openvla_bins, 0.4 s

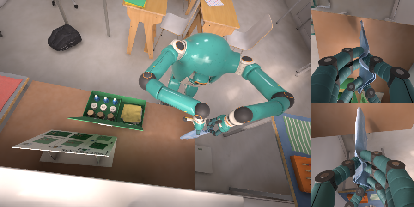R 244 142 823, 19 47 86, 15 -88 45, 0, tips 0 -10 147, 12 5 148, -12 6 148. L 320 147 830, -28 41 87, -3 90 -44, 0, tips 0 9 146, 12 -5 147, -12 -6 148. Base. Camera 1028, 18 -43 -89

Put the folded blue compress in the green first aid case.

130 127 126 131 114 128 1 128 128 128 128 128 128 128 128 128 129 131 128 125 130 143 1 128 128 128 128 128 128 128 128 128 128 128 128
